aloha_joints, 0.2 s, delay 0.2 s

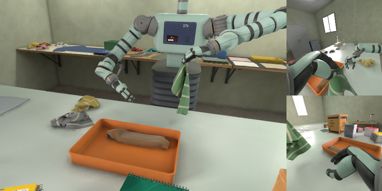R joints 21 39 -17 91 106 -68 23, 471 -171 123, -27 68 -68, 93 37 0, 23, tips 13 23 103, 17 58 104, 4 61 105. L joints 86 74 -91 124 98 -8 39, 416 59 306, -20 -63 -75, -82 53 -23, 0, tips 12 -36 103, 17 -46 105, 6 -47 104. Torso joints 290. Base. Camera 1283 80 470, -90 -22 -37, -25 97 3
[1.505, 1.299, -1.591, 2.164, 1.713, -0.148, 0.676, 0.00, 0.012, -0.036, 0.103, 0.017, -0.046, 0.105, 0.006, -0.047, 0.104, 0.373, 0.678, -0.290, 1.591, 1.843, -1.192, 0.396, 0.29, 0.013, 0.023, 0.103, 0.017, 0.058, 0.104, 0.004, 0.061, 0.105, 0.290, 0.000, 0.000, 0.000]

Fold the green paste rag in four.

[1.268, 1.259, -1.263, 2.109, 2.157, -0.438, 0.163, 0.00, 0.018, -0.067, 0.084, 0.016, -0.024, 0.093, 0.004, -0.037, 0.099, 0.439, 0.661, -0.318, 1.513, 1.906, -1.260, 0.334, 0.40, 0.013, 0.017, 0.104, 0.018, 0.062, 0.105, 0.004, 0.062, 0.105, 0.290, 0.000, 0.000, 0.000]
